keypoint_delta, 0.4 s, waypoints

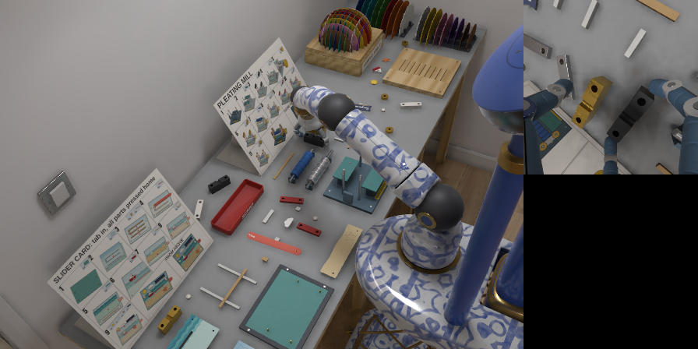R 82 1250 1347, 20 91 36, -45 41 -79, 99, tips 0 -58 147, 50 29 147, -50 28 147. Base. Camera 1290, -7 73 68, 100 9 0

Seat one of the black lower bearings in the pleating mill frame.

R500501499492507486509492516t500511500i491495500m509495500 B500500500
